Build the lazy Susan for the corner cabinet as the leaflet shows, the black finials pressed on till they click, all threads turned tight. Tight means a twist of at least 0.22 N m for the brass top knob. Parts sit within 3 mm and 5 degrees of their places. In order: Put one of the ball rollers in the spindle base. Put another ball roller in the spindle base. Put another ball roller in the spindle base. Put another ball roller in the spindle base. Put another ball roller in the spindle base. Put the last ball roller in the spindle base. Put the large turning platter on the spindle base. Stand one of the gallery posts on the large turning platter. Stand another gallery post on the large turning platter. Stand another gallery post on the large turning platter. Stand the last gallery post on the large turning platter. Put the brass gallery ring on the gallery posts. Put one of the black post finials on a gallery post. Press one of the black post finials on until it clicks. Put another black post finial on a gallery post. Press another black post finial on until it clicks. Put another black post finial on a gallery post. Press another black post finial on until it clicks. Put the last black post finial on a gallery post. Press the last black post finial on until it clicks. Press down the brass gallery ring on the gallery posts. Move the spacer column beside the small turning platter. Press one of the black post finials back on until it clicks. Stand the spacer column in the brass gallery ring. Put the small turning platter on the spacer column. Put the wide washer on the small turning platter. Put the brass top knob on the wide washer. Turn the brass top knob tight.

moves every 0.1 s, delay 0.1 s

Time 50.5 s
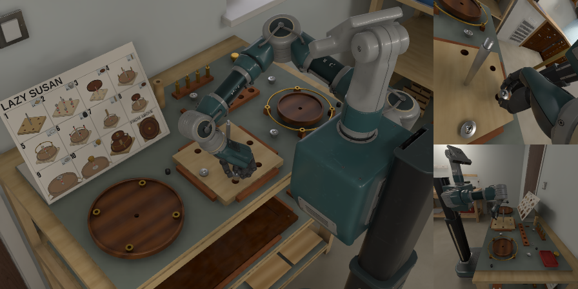C545 R511754474501600500599499510019t515530624i524564625m506564625r490543556l478542551e539676519

hold
R501500499
R500500499
hold
hold
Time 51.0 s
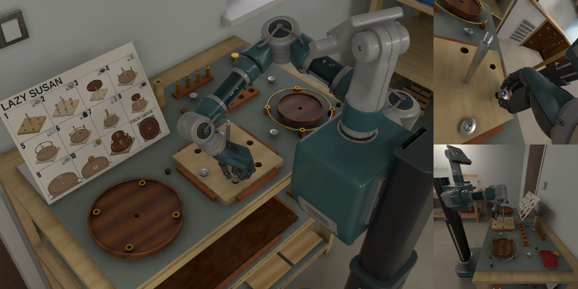C545 R511754473500600500599500510019t515530624i524564625m506564625r490543556l478542551e538677519

hold
hold
hold
R501500499
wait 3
R500502500501500499500
R500505501502500498500
R500508500502500498500
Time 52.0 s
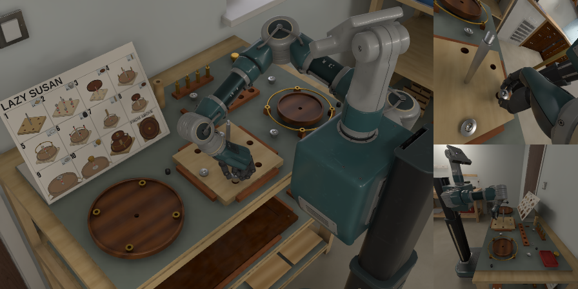C545 R511755473501600501599499510019t515530624i524564625m506564625r490543556l478542551e538677519

R500508499
R500505499
hold
R500500499
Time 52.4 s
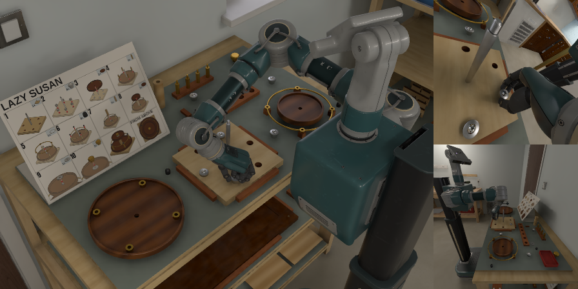C545 R511758474502600502599497510019t515530624i524564625m506564625r490543556l478542551e537679518

hold
Rt503516495i498491497
hold
hold
Rt501508498i500496499m500496499
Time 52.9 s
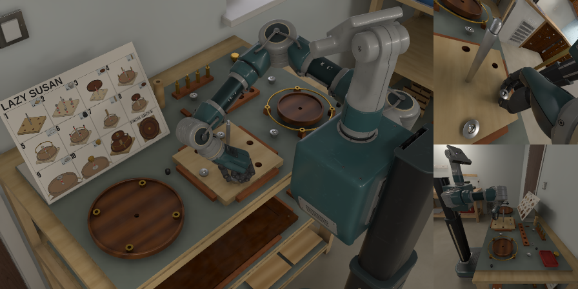C545 R510758474502600502599497510019t516530624i524564625m506564625r490543556l478542551e537679518

Rt499500500i501500500m500501500
Rt499499500i500501500
Rt500499500i500502500m500502500
Rt500498500i499502500m500502500
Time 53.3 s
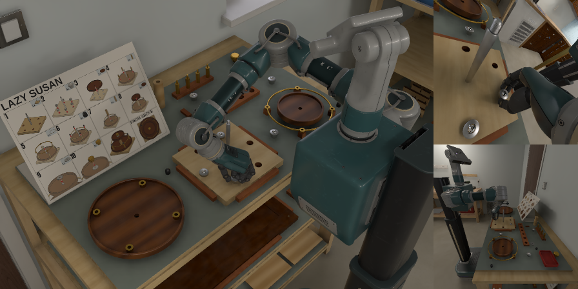C545 R510758474502600502599498510022t515528624i524565625m506566625r490543556l478542551e537679518

Rt500498500i500503500m500503500
Rt500492500i500508500m500508500r500499504l500500502
Rt500492500l500499503
Rr500498507l501498506
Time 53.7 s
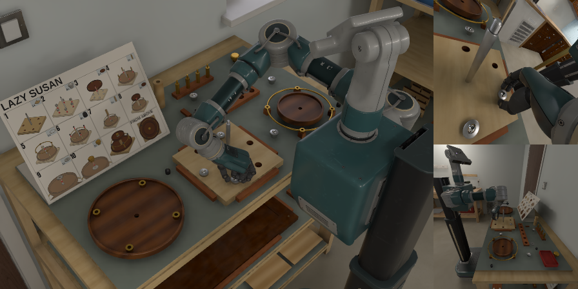C545 R511758474502600502599497510026t515527624i524568625m506568625r490543556l478542551e537679518

hold
Rr500500504l500500503
Rr500500502l500500502
R500493499r500500502l500500502
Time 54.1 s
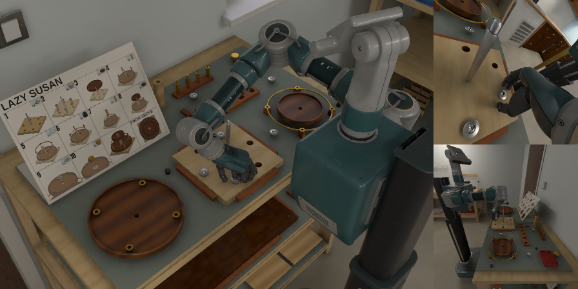C545 R510758474502600502599498510040t515519624i524574625m506574625r490541563l479540557e537679518

R500480499l501499502
R501466499e505478500
R501454499r500499501e508471500
R500448502500497500500
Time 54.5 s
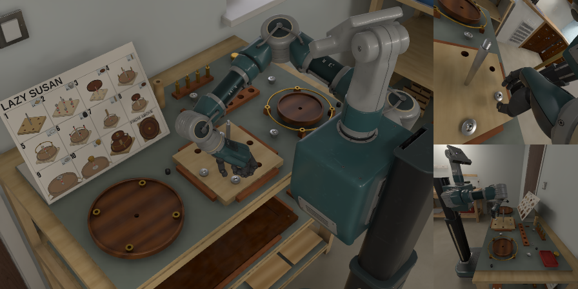C545 R510750474502600502599498510040t515519624i524574625m506574625r490541565l479539559e538674518

R498446506500493500500
R496453511500488499500e510462492
R495464516500484499500e509458487
R494475518500482500500e509461486
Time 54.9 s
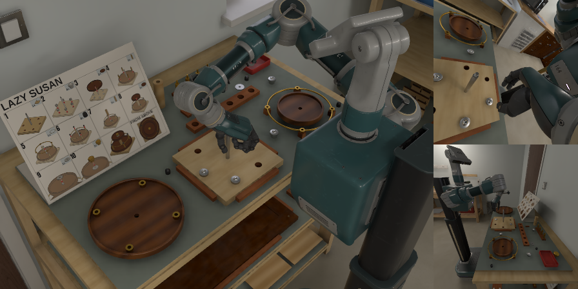C545 R510729477502600502598498520040t515519624i524574625m506574625r490540566l479539559e543660517

R494483518500481500500e509470488
R494488519500480500500e508482494
R493492519501480500500e508486496
R493494519501481501500e508486496
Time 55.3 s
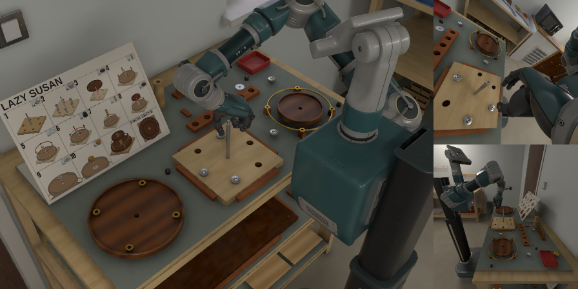C545 R507721485502600502589498546040t515519624i524574625m506574625r490540566l479539559e547647512

R494496519500481500500e508491500
R495497519500481500500
R494499519500481500500
R495500518500481501500
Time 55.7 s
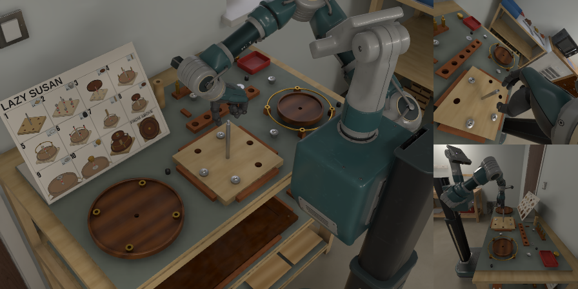C545 R504719492502600501575498566040t515519624i524574625m506574625r490540566l479539559e550643513

R496500517500481501500
R497499517501481501500
R498499516501481500500
R499500515500481500500
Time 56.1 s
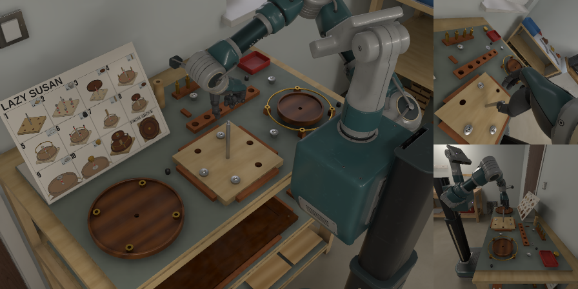C545 R502719501500600501551499586040t515519624i524574625m506574625r490540566l479539559e555644517

R500500514500481500500
R502500513500481500500
R504499512501481501500
R505499512501481501500
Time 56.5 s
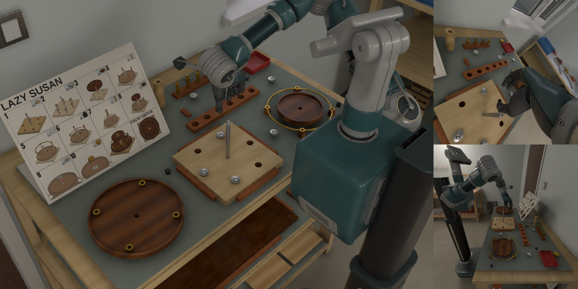C545 R502719508501600500525500597040t515519624i524574625m506574625r490540566l479539559e562644522

R506500511500481500500e525500510
R507500510500481500500
R508499509500481500500
R510499508500481500500e531512516
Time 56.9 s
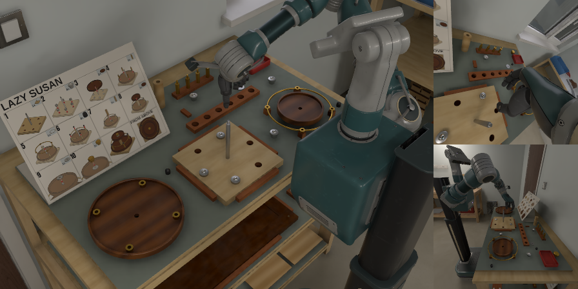C545 R504719513500600500497500600040t515519624i524574625m506574625r490540566l479539559e573644527

R511500507500481501500
R513500507501481501500
R514499506501481500500
R515499505500481500500
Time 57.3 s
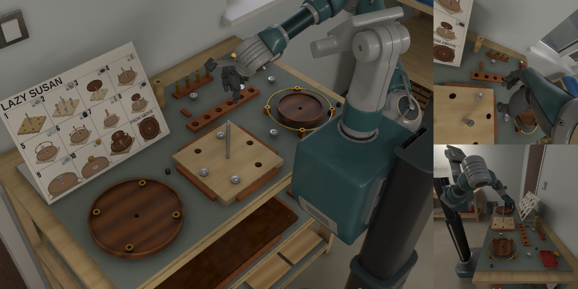C545 R509719517500600500469500595040t515519624i524574625m506574625r490540566l479539559e587649533

R516500504500481500500
R518500504501481500500
R519500503501481500500
R520500502500482500500
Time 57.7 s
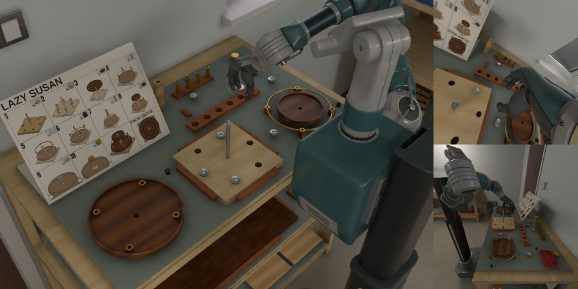C545 R516719520500600500444500583040t515519624i524574625m506574625r490540566l479539559e603654536

R521501501500482500500
R521502501500481500500e544519495
R521503502500481500500
R521506501500481500500
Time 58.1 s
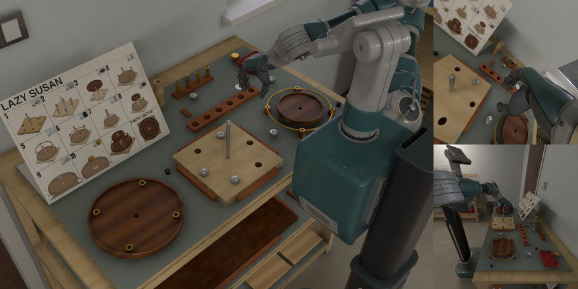C545 R524720521500600500423500564040t515519624i524574625m506574625r490540566l479539559e621661536

R521508502501481500500
R521512502501481500500
R521517502500481500500
R520526501500482500500
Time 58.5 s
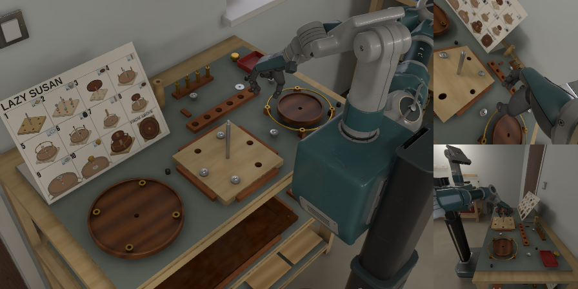C545 R532723522500600500410500544040t515519624i524574625m506574625r490540566l479539559e637672532

R518537501500483500500
R513547501501487499500
R506551501
R502546499500498500500
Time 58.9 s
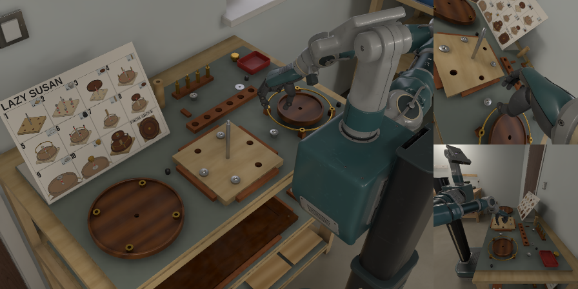C545 R540735523500600500402500519040t515519624i524574625m506574625r490540566l479539559e646682528

R501535498
R500521498
R500508498
hold
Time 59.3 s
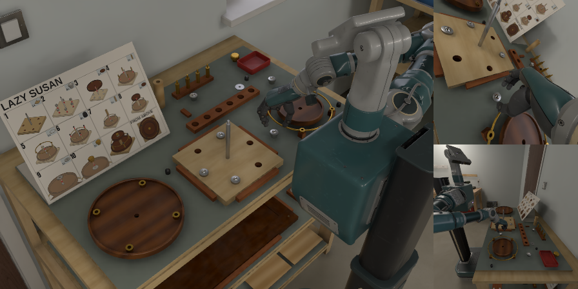C545 R541754524500600500401500516040t515519624i524574625m506574625r490540566l479539559e645685529

hold
hold
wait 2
R499500499
hold
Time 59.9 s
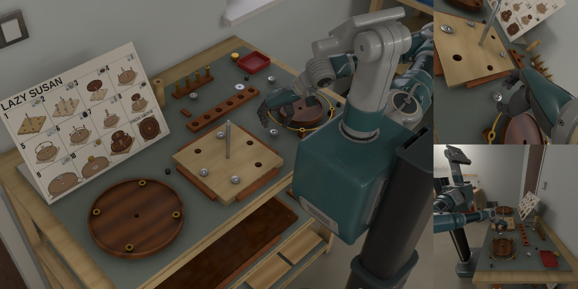C545 R541754524500600500401500516040t515519624i524574625m506574625r490540566l479539559e645686529

hold
R499499498
hold
hold
R500509499
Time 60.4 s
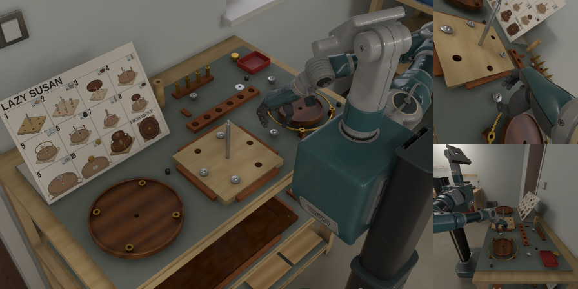C545 R541754524500600500401500516040t515519624i524574625m506574625r490540566l479539559e644685530

R500518498500500499500
R500521498
R500517499
R501510499
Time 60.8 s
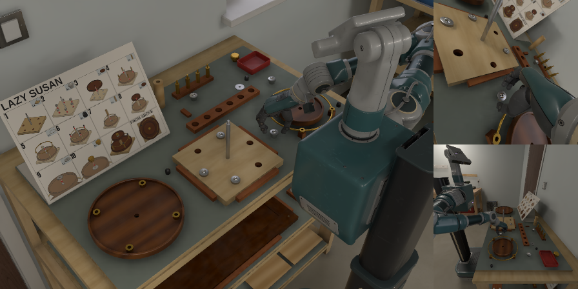C545 R541761524501600500401501516040t515519624i524574625m506574625r490540566l479539559e643686531

R500503498
hold
hold
hold
Rt500505500i500495500m500495500
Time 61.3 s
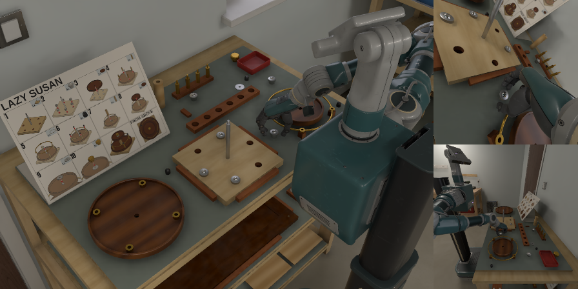C545 R541762524501600500401501516040t515519624i524574625m506574625r490540566l479539559e642687531

hold
Rt500505500i500495500m500495500
Rt500504500i500495500m500495500
Rt500504500i500495500m500495500
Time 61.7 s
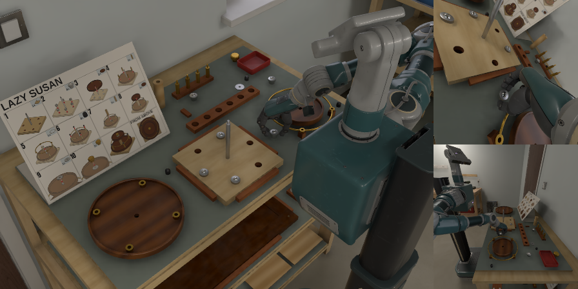C545 R541762524501600500401501516030t515524624i524569625m506569625r490540566l479539559e642687531

Rt500504500i500495500m500495500
Rt500504500i500495500m500495500
Rt500504500i500495500m500495500
Rt500501500i499499500m500499500
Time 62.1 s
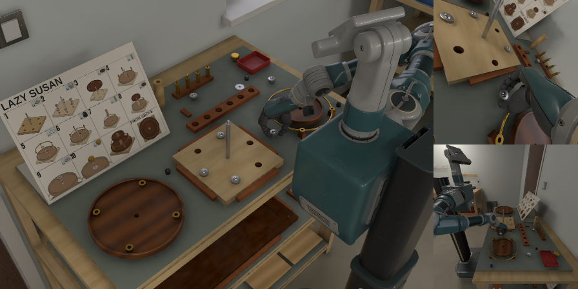C545 R541762524501600500401501516022t515527625i524564626m506564626r490540566l479539559e642687531

Rt500508498i499497499m500497498r500500499l500500499
Rt501515496i499495498m500495497r500500497l500500497
Rt501518494i499492497m500492496
R500493499500501500500t501517495r500500497
